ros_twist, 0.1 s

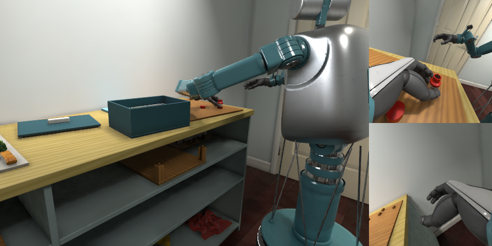R 557 -123 902, 42 80 -43, 88 -47 0, 47, tips 15 16 124, 24 78 125, 7 78 125. L 502 168 830, -67 -51 -54, -60 80 -1, 29, tips 16 -25 125, 24 -69 126, 7 -69 126. Base. Camera -412 1042 1068, 79 -56 -27, -57 -82 2

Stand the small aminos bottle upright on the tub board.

right_twist: {linear: {x: 0.000, y: 0.000, z: 0.000}, angular: {x: 0.00, y: 0.00, z: 0.00}}
right_gripper: {position: 0.047}
right_thumb: {thumb_x: 0.000, thumb_y: 0.000, thumb_z: 0.000}
right_index: {index_x: 0.000, index_y: 0.000, index_z: 0.000}
right_middle: {middle_x: 0.000, middle_y: 0.000, middle_z: 0.000}
left_twist: {linear: {x: 0.000, y: 0.000, z: 0.000}, angular: {x: 0.00, y: 0.00, z: 0.00}}
left_gripper: {position: 0.037}
left_thumb: {thumb_x: 0.000, thumb_y: 0.034, thumb_z: 0.000}
left_index: {index_x: 0.000, index_y: -0.029, index_z: 0.000}
left_middle: {middle_x: 0.000, middle_y: -0.028, middle_z: 0.000}
cmd_vel: {linear: {x: 0.000, y: 0.000}, angular: {z: 0.00}}
